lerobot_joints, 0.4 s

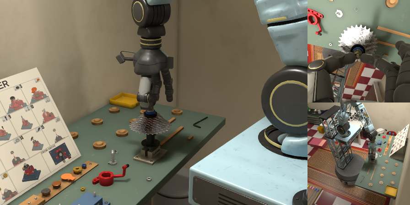R joints -4 16 -14 130 7 34 52, 525 -76 167, 1 0 -100, 37 -93 0, 9, tips 0 -19 159, 30 94 176, 0 13 160, -30 94 176. Torso joints 510. Camera -206 791 618, 60 -72 -36, -77 -64 0
{"j1.pos": -3.6, "j2.pos": 16.1, "j3.pos": -14.4, "j4.pos": 130.3, "j5.pos": 7.2, "j6.pos": 34.0, "j7.pos": 52.4, "grip.pos": 6, "thumb_x.pos": 0.0, "thumb_y.pos": -18.9, "thumb_z.pos": 158.7, "index_x.pos": 30.3, "index_y.pos": 94.3, "index_z.pos": 175.8, "middle_x.pos": 0.0, "middle_y.pos": 13.4, "middle_z.pos": 160.3, "ring_x.pos": -30.3, "ring_y.pos": 94.4, "ring_z.pos": 176.0, "t1.pos": 509.8}

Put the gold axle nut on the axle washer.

{"j1.pos": -11.4, "j2.pos": 16.8, "j3.pos": -22.8, "j4.pos": 130.5, "j5.pos": 11.4, "j6.pos": 34.1, "j7.pos": 84.8, "grip.pos": 0, "thumb_x.pos": 0.0, "thumb_y.pos": -6.5, "thumb_z.pos": 151.0, "index_x.pos": 30.3, "index_y.pos": 94.7, "index_z.pos": 176.3, "middle_x.pos": 0.0, "middle_y.pos": -5.8, "middle_z.pos": 148.3, "ring_x.pos": -30.3, "ring_y.pos": 94.9, "ring_z.pos": 175.7, "t1.pos": 510.0}
